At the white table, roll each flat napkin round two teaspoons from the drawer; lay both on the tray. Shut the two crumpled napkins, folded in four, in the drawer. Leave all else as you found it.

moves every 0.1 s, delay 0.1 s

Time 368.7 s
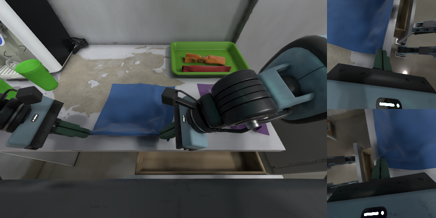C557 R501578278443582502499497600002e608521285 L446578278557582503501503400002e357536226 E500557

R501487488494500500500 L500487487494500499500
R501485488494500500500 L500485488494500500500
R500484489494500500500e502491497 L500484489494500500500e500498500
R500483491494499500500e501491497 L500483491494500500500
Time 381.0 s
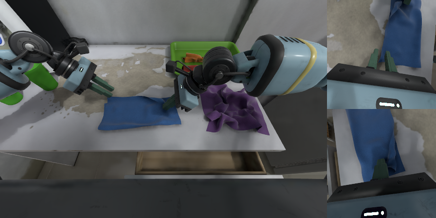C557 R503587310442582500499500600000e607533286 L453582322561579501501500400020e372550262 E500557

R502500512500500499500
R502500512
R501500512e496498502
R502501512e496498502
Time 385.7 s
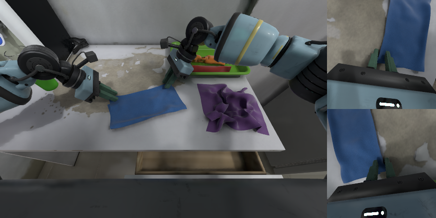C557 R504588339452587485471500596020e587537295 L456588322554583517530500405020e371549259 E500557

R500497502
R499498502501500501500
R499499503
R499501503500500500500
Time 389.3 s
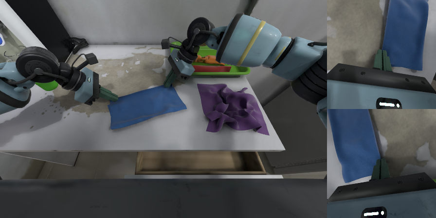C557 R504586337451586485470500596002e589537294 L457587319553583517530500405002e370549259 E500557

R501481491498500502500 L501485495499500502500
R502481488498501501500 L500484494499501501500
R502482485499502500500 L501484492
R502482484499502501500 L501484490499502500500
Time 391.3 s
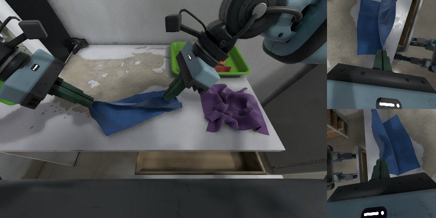C557 R504559296445583487489509599002e608520284 L454560292556583501513493401002e363538248 E500557

R496499476498503501500 L494499482499504499500
R496500477498503500500 L494501482499504500500
R496500477499503500500 L494500482498504500500
R495500477499503500500 L494500482498504499500
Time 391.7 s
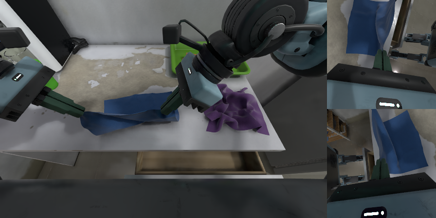C557 R502559286444582488494510599002e609518283 L451560284557582496507491401002e360537241 E500557

R496501477498504500500 L494501482498504499500
R496501477498504500500 L495502482498504500500
R496501479498503500500 L496502483498504500500
R497501482498502500500e498493500 L496501486498503500500
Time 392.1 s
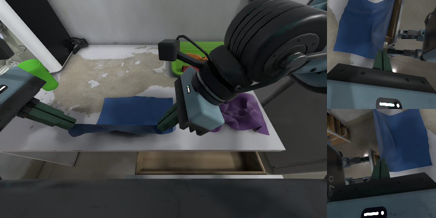C557 R500560276443582489500513599002e608515283 L449560276557582491501488401002e358536235 E500557

R497501485499502500500e496492500 L496501489498503500500
R498501490e498494500 L498501491
R499501494499501500500 L499501494
hold
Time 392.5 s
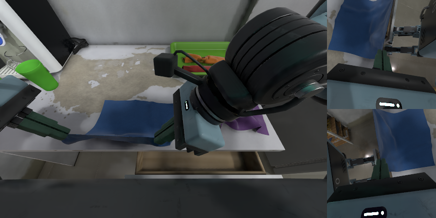C557 R499561270443581490502514599002e607513283 L448561271557581487497486401002e358536232 E500557

R500500499
hold
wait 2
R500500502500501500500 L500500502500501500500
R501500504 L501500504499502500500
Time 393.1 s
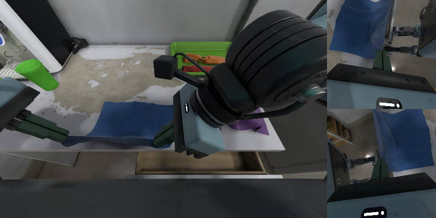C557 R499561270443581489503515599002e607513283 L448561271557581487497486401002e358536232 E500557

R502500507499502501500 L501500507499502500500
R502501510499503501500 L502500509499502500500
R502502513498503500500 L502501512498503500500
R503503515498503500500 L503502515497503500500
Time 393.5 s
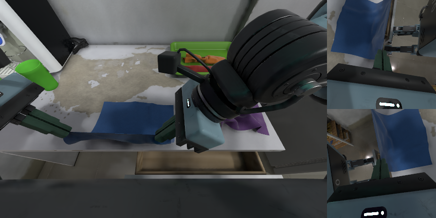C557 R499561273442581491506516599002e608515283 L448561274556581484494484401002e359537238 E500557

R503504516498502501500 L503505516497502500500
R503506516498501501500 L503507516498500500500
R503507515498500501500 L503507516498500500500
R503508516498500501500 L502507517498500500500
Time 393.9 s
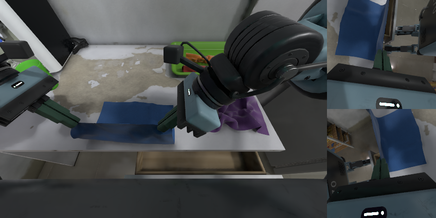C557 R501563280441580489508519598002e611520283 L450563281556580479492480402002e362540246 E500557

R503508516498500501500 L503508517498500500500
R503508516497500500500 L503508516498500499500
R503508515 L503508516498499499500e505502510
R502509515 L502509516
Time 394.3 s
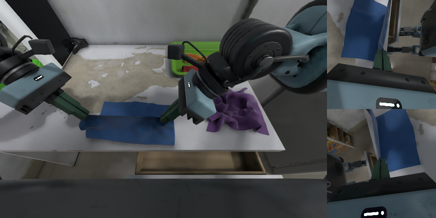C557 R502567287440579486508523597002e611525283 L451566289557579476491477403002e365543252 E500557

R502510515500501501500 L502510515
R502510514e501505500 L502511515
R503510515500500500500 L503510515
R503510515 L503510515
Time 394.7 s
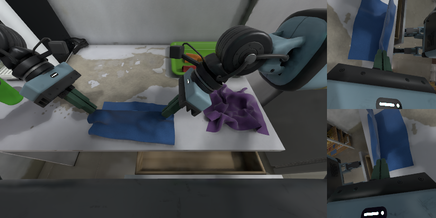C557 R503571294439578486508524597002e611527284 L452571296557578476492476403002e368545256 E500557

R502511514 L502511515500500501500
R502511514 L502511515
R502511515 L502511515
R502511514 L502511515
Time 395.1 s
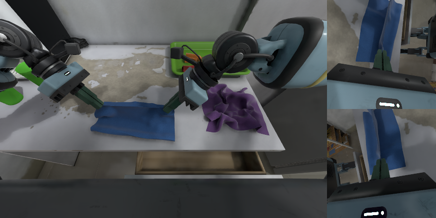C557 R504576300440578486508524597002e610531284 L453575303557579476492476403002e371547260 E500557

R501510512503500500500 L501511513502500500500
R501510511505500500500 L500511512504500499500
R500510509505500499500 L500510510506500499500
R500510509506501499500 L500510510507500500500
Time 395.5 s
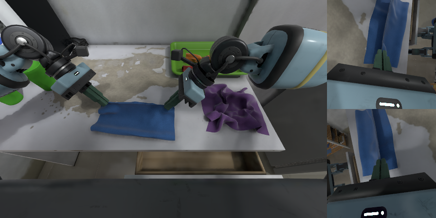C557 R505580306440579489508519598002e610533285 L453580308557579479492480402002e372549262 E500557

R500510509506501500500 L500510509506500500500
R500509508506500500500 L500510508506500499500
R500508506505500499500 L500508506505500500500
R500506503504500499500 L500506504504500500500
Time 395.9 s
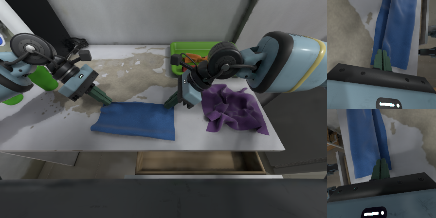C557 R504584309440580497508510599002e609534285 L453585312558580486492489401002e372551261 E500557

R500504502503500500500 L500505503503500500500
R500503501502500500500e500497500 L500503501502500500500
hold
R500500500
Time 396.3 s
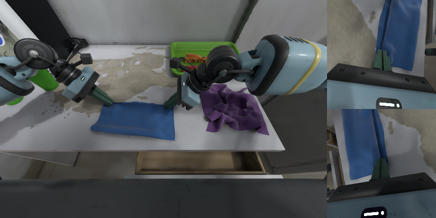C557 R504586310441581500508507599002e609533285 L454586313558581489491493401002e372551261 E500557

hold
hold
R500500500500500500518 L500500501500500499518
hold
L500500500500500500500
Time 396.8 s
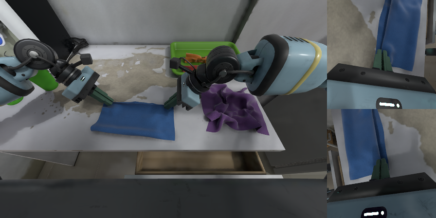C557 R504586310441581499508507599012e609533285 L454587313558581489491493401017e372551261 E500557

hold
hold
hold
R500496501 L500497500
R500492501501499499500 L500493501501499501500
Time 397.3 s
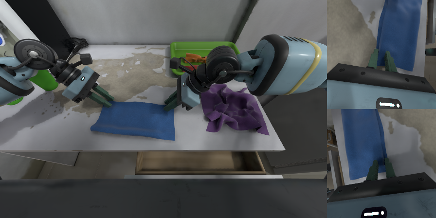C557 R504586310441581499508507599020e609533285 L454586313558581489491493401020e372551261 E500557

R501487502502499498500 L500489502502499501500
R504484504502499498500 L501486503503499501500
R512485508502498499500 L507485506502499501500
R521487513502498499500 L514485510501499502500e509492515
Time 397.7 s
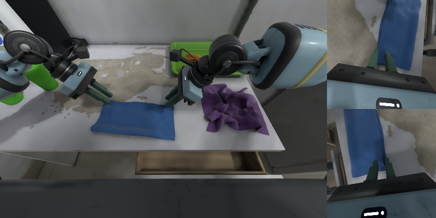C557 R507579312443582501506503600020e611530284 L455580315557582493493496400020e373549262 E500557

R526489516501499498500 L519487513501498502500
R528488518500499498500 L521487515
R529488517500498498500 L521488516501499501500
R529488517 L521488516501498502500
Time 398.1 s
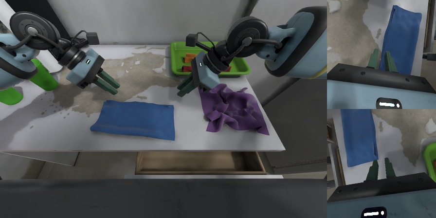C557 R519574319445584500504502600020e616529280 L464574321555583495495497400020e379546271 E500557

R529488518501499498500e508494493 L521488515501498502500
R529489518501499498500e506493494 L521488515501499502500
R529488518501499498500 L521488516501499502500
R529489517501498498500 L522488516501498502500
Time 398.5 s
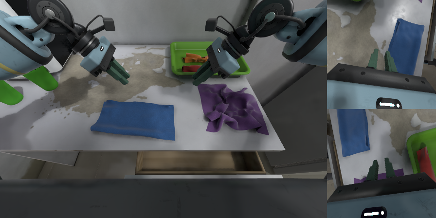C557 R532569327447585500502501600020e620528277 L473569328552585497498498400020e389544280 E500557

R528490517 L521489515
R525489516500499498500 L519489514501499501500
R522491513 L516490512501499501500
R517492511501499499500 L513492509501499501500
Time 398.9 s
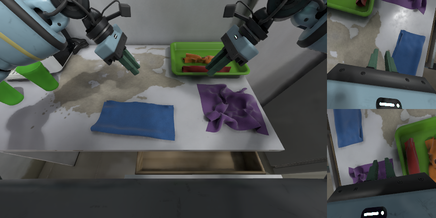C557 R544565334449586500500501600020e621527276 L481565334551586499500499400020e398540286 E500557

R513495508 L509494507501499501500
R508497505500500499500 L506497504
R504499503500500499500 L503499502
hold
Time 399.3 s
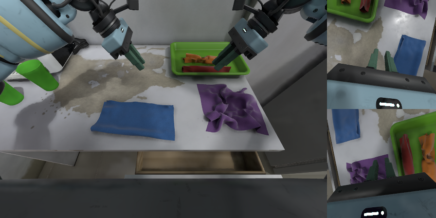C557 R548563337450586500499500600020e621526276 L484563336550587500500500400020e401539288 E500557

R500500500
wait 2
B499497500
B496491500
B493484500
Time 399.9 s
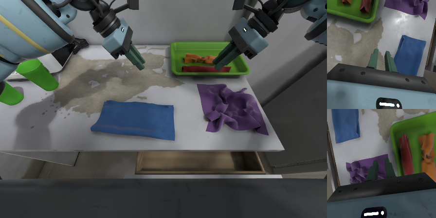C557 R548563337450587500499500600020e622526275 L484563336550587500500500400020e402539288 E500557

B491478500
B490473501
B488470501
B487468501
